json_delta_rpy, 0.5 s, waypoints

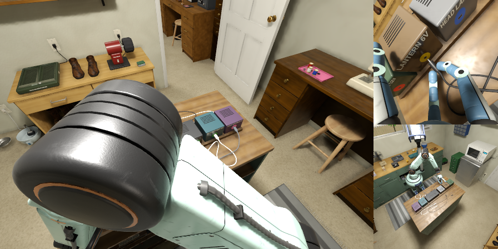R 373 317 914, 67 -15 -73, -74 -22 -64, 70, tips 0 -107 132, 14 3 148, -8 -2 142. Base. Camera 43 176 1527, 60 -28 -75, -43 -90 0

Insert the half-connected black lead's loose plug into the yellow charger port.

{"arm": {"position": {"x": 3.5, "y": -0.7, "z": 0.0}, "grip": 0.39, "thumb": {"thumb_x": 0.0, "thumb_y": -0.1, "thumb_z": 0.0}, "index": {"index_x": -14.2, "index_y": -2.8, "index_z": -6.6}, "middle": {"middle_x": 14.8, "middle_y": 0.0, "middle_z": -7.8}}, "base": {"forward": 0.0, "left": 0.2, "turn_left": 0.0}}
